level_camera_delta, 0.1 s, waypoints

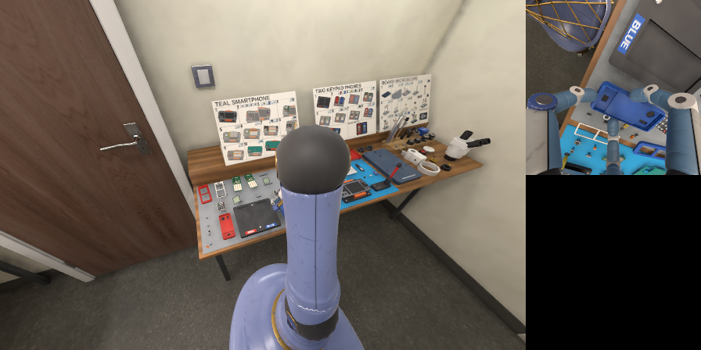R 106 613 424, 1 100 -1, -33 1 94, 52, tips 0 -34 138, 30 17 138, -30 17 139. Base. Camera 647, 0 69 72, 100 0 0

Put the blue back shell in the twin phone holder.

R460485492500500500485t500501499i497498499m504498499 B500500500
